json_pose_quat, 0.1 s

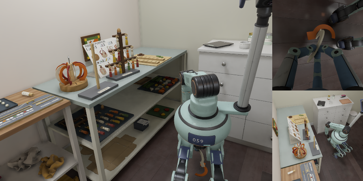R -284 -10 212, 41 32 -85, 68 -73 6, 1, tips 0 -12 146, 5 3 146, -7 3 146. Base. Camera 1022 -37 1283, -87 -29 -40, -29 96 -7
{"arm": {"position": [-0.284, -0.010, 0.212], "rotation": [0.073, -0.893, -0.359, -0.261], "gripper": 0.001, "thumb": [0.000, -0.012, 0.146], "index": [0.005, 0.003, 0.146], "middle": [-0.007, 0.003, 0.146]}, "base": [0.000, 0.000, 0.000]}

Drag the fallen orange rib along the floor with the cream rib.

{"arm": {"position": [-0.293, -0.004, 0.211], "rotation": [0.085, -0.889, -0.368, -0.258], "gripper": 0.007, "thumb": [0.000, 0.009, 0.133], "index": [-0.006, -0.014, 0.135], "middle": [0.002, -0.011, 0.138]}}
